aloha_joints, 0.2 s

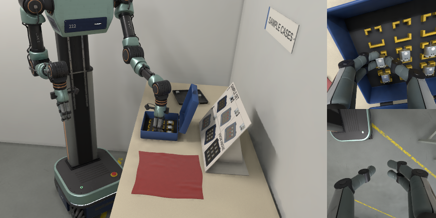R joints -9 0 120 0 -111 0, 354 -237 127, 0 0 -100, 100 1 0, 23, tips 0 -21 145, 12 20 147, -12 20 147. L joints 30 -6 53 -5 -83 -51, 563 180 31, 0 0 -100, -58 81 0, 14, tips 0 16 146, 12 -13 146, -12 -16 147. Torso joints 848. Base. Camera 1599 -595 845, -70 54 -47, 58 81 5
[0.516, -0.108, 0.926, -0.094, -1.444, -0.887, 0.11, 0.000, 0.016, 0.146, 0.012, -0.013, 0.146, -0.012, -0.016, 0.147, -0.163, -0.005, 2.101, -0.003, -1.938, -0.008, 0.18, 0.000, -0.021, 0.145, 0.012, 0.020, 0.147, -0.012, 0.020, 0.147, 0.848, 0.000, 0.000, 0.000]

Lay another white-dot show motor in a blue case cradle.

[0.516, -0.108, 0.921, -0.095, -1.441, -0.886, 0.15, 0.000, 0.019, 0.146, 0.012, -0.016, 0.147, -0.012, -0.019, 0.147, -0.162, -0.005, 2.101, -0.003, -1.939, -0.008, 0.18, 0.000, -0.021, 0.146, 0.012, 0.020, 0.147, -0.012, 0.020, 0.147, 0.848, 0.000, 0.000, 0.000]
